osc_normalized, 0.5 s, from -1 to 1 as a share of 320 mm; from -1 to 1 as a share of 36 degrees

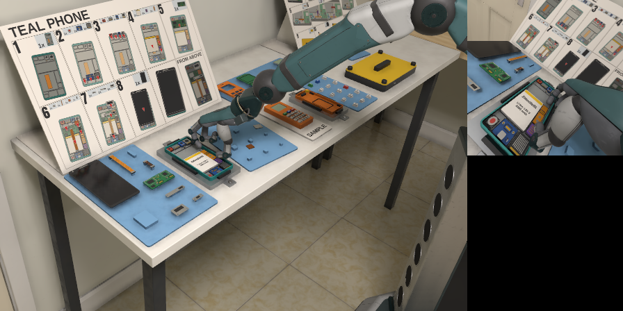R -2 -720 818, 20 -9 -98, -40 -92 0, 28, tips 17 17 108, 17 76 108, 7 44 67. Base. Camera 948 -515 1507, -81 -12 -58, -19 98 7

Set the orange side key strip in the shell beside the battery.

[0.000, 0.003, 0.026, 0.000, 0.000, 0.000, 0.33, 0.000, 0.000, 0.000, 0.000, 0.000, 0.000, 0.000, 0.000, 0.000, 0.000, 0.000, 0.000]
